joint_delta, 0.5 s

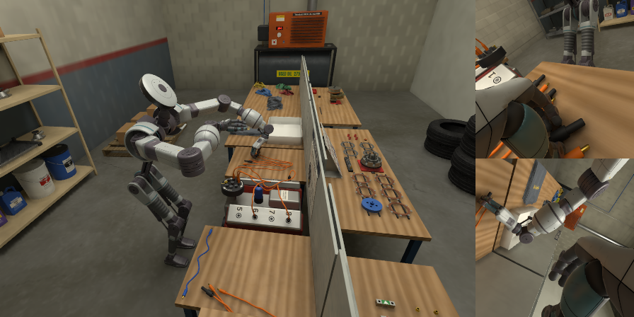R joints 125 37 -94 136 12 -47 4, 614 137 441, 96 24 -15, -25 97 0, 44, tips 21 26 153, 34 90 154, 9 90 154. L joints 115 55 -121 68 -43 83 60, 653 472 20, -10 2 -99, 50 86 -4, 28, tips 21 -34 153, 33 -82 154, 9 -83 154. Torso joints 459. Base. Camera 889 -1418 1148, -18 84 -52, 98 18 -4

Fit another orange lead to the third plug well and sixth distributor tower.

R501499500499501500500501t500500500 L499500501499502503499495t500496500i500503500m500504500 B500500500
